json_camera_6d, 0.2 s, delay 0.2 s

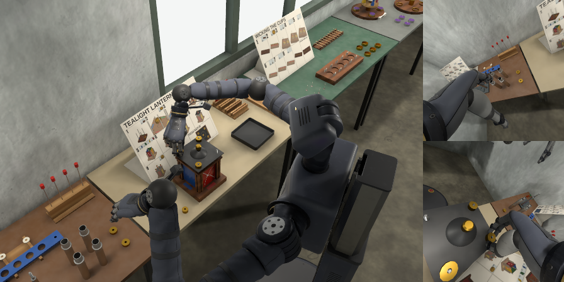R -121 36 1531, -1 71 70, -22 68 -70, 16, tips 16 30 124, 24 61 126, 6 61 126, -10 42 56, -22 42 51. L -204 222 1115, 0 71 70, 90 31 -32, 96, tips 15 12 123, 21 -106 124, 4 -106 125, -13 -107 122, -28 -104 102. Base. Camera 1287, 0 -71 -70
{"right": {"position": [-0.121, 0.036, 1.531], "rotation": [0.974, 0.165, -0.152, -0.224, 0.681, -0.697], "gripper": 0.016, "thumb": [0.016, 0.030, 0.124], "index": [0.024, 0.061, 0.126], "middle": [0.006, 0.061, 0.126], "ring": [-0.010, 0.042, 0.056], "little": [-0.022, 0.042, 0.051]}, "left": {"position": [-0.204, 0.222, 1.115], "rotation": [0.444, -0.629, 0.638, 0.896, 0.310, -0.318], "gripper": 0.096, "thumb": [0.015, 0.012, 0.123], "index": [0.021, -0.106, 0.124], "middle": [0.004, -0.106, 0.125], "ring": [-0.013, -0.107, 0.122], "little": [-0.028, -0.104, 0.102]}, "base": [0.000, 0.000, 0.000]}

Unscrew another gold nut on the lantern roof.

{"right": {"position": [-0.120, 0.035, 1.532], "rotation": [0.987, 0.109, -0.119, -0.161, 0.690, -0.706], "gripper": 0.001, "thumb": [0.014, 0.040, 0.121], "index": [0.023, 0.054, 0.123], "middle": [0.006, 0.053, 0.122], "ring": [-0.011, 0.042, 0.056], "little": [-0.021, 0.042, 0.051]}, "left": {"position": [-0.203, 0.221, 1.115], "rotation": [0.444, -0.629, 0.638, 0.896, 0.310, -0.318], "gripper": 0.096, "thumb": [0.015, 0.012, 0.123], "index": [0.021, -0.106, 0.124], "middle": [0.004, -0.106, 0.125], "ring": [-0.013, -0.107, 0.122], "little": [-0.028, -0.104, 0.102]}, "base": [0.000, 0.000, 0.000]}
